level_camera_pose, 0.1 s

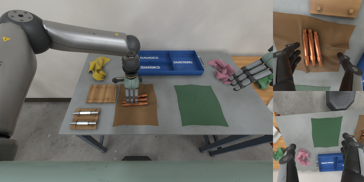R 443 338 278, 0 100 0, -100 0 0, 126, tips 0 -75 145, 23 74 147, 0 74 147, -23 74 147. L -26 560 388, 0 100 0, -1 0 100, 104, tips 0 63 145, 23 -59 147, 0 -59 147, -23 -59 147. Base. Head 0 54. Camera 625, 0 81 58, 100 0 0
R611584320500600500400500500126t500500500i500500500m500500500r500500500 L494640347500600500499500600104t500500500i500500500m500500500r500500500 B500500500 E500500

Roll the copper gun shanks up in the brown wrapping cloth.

R611584319500600500400500500126 L492638349500600500499500600096t500496500i500505500m500505500r500504500 E499500
